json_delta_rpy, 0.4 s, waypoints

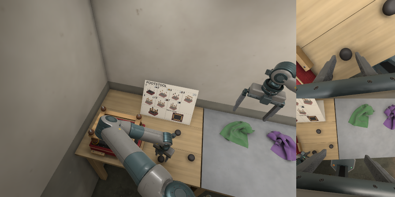R 603 32 516, 0 0 -100, 0 -100 0, 128. L 393 371 55, 0 0 -100, -20 -98 0, 64. Base. Camera -44 301 1176, 59 25 -76, 42 -91 3

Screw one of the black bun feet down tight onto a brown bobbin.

{"right": {"position": {"x": -0.1, "y": 0.0, "z": 0.1}}, "left": {"position": {"x": -0.7, "y": -0.5, "z": -38.1}}, "base": {"forward": 0.0, "left": -0.1, "turn_left": 0.0}}
